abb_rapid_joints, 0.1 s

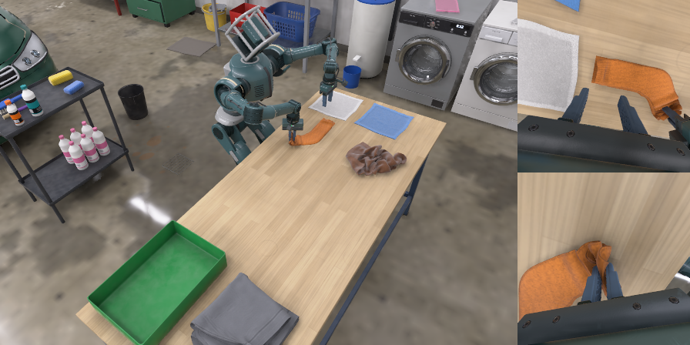R joints 106 30 -114 119 -84 70 -38, 360 -91 19, -2 -1 -100, -84 -54 3, 9. L joints 104 40 -91 104 103 -95 65, 437 147 150, 0 0 -100, -2 -100 0, 50. Torso joints 288. Base. Camera 1217 -1493 1350, -45 57 -69, 81 58 -4
T_ROB_R: MoveAbsJ [105.8,29.7,-114.3,118.5,-83.9,70.2,-37.8], vmax, fine, tool0;
T_ROB_R: g_MoveTo 9.5;
T_ROB_L: MoveAbsJ [104.5,39.5,-90.9,104.4,102.9,-95.0,64.5], vmax, fine, tool0;
T_ROB_L: g_MoveTo 50.4;
Set_torso [288.4];
Set_base [0.0,0.0,0.0];

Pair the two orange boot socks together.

T_ROB_R: MoveAbsJ [106.3,27.6,-114.7,115.0,-78.9,72.2,-40.8], vmax, fine, tool0;
T_ROB_R: g_MoveTo 8.7;
T_ROB_L: MoveAbsJ [104.6,39.5,-90.8,104.3,103.0,-95.1,64.4], vmax, fine, tool0;
Set_torso [287.2];
Set_base [0.0,-0.1,0.0];
